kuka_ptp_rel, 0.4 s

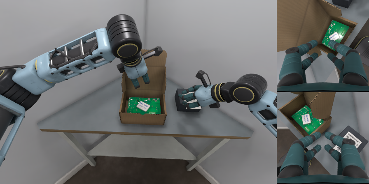R joints 25 56 -23 123 69 -69 87, 496 -174 186, 47 48 -74, 72 -70 0, 8, tips 19 -12 131, 19 12 131, -19 12 131, -19 -12 131. L joints 83 25 -68 107 63 -97 97, 509 23 283, 47 -12 -88, -83 -41 -39, 24, tips 19 20 131, 19 -20 130, -19 -20 130, -19 20 130. Torso joints 722. Base. Head 3 47. Camera 133 3 601, 68 4 -73, 5 -100 0

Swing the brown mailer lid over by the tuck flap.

R: PTP_REL {A1 0.03, A2 -0.03, A3 -0.02, A4 -0.08, A5 0.02, A6 0.00, A7 -0.05}
R: GRIP(8.3)
L: PTP_REL {A1 9.08, A2 -7.44, A3 -1.37, A4 -18.33, A5 2.42, A6 -2.45, A7 -25.91}
L: GRIP(27.4)
L: SET_thumb({thumb_x 0.0, thumb_y 8.7, thumb_z 4.1})
L: SET_index({index_x 0.0, index_y -13.1, index_z 5.2})
L: SET_middle({middle_x 0.0, middle_y -13.2, middle_z 5.2})
L: SET_ring({ring_x 0.0, ring_y 13.2, ring_z 5.2})
